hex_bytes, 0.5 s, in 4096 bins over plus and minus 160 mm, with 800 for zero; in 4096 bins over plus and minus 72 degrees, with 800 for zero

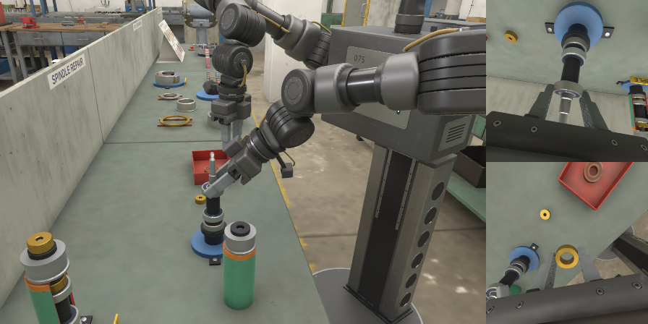R -22 365 843, 0 100 -1, 53 1 85, 36. L -55 379 660, -71 70 7, -10 0 -99, 45. Base. Camera 1353, 1 44 90, 100 -2 0

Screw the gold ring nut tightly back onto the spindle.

7EC7C346D7FA80660EFCB800800800800800800AD2800800800
